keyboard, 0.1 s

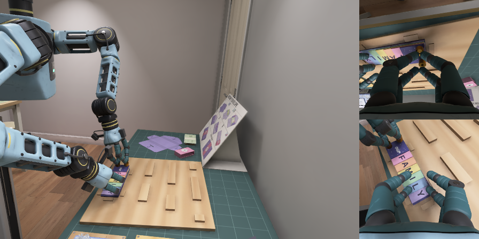R -193 436 654, 30 69 66, 89 5 -46, 29, tips 19 -22 131, 19 23 131, -19 22 131, -19 -23 131. L -201 420 790, 30 95 -6, 19 0 98, 1, tips 19 9 131, 19 -8 130, -19 -7 130, -19 7 131. Base. Camera 481, 2 29 96, 100 -7 0

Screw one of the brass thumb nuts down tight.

L> r2 z8 index 0 -1 0
